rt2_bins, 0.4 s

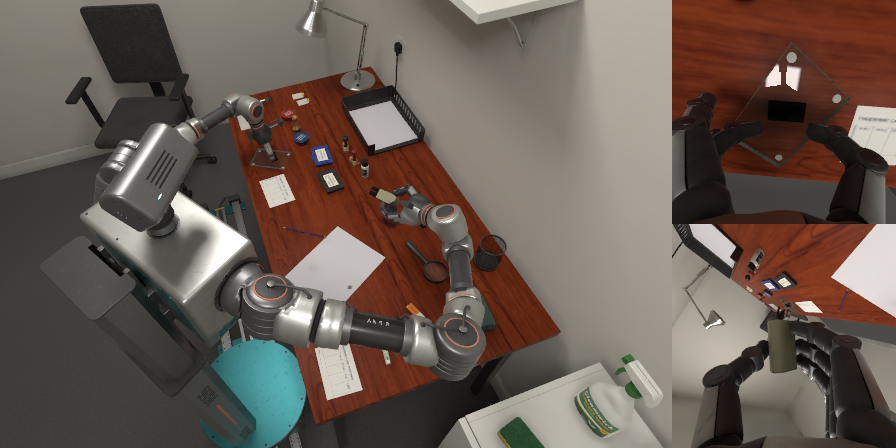R 590 -225 257, 25 85 -46, -82 -6 -56, 25, tips 0 -23 145, 23 15 146, 0 19 145, -23 19 146. L 683 422 38, 12 -6 -99, -50 -86 0, 44, tips 0 33 130, 23 -81 144, 0 -29 131, -23 -81 143. Base. Camera -122 -633 1203, 46 41 -79, 62 -79 -5

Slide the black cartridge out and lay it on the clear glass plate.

0 128 128 128 128 128 128 236 128 128 128 128 128 128 128 128 128 128 128 128 128 128 188 128 128 128 143 128 129 128 128 118 121 128 127 129 128 117 120 128 128 128
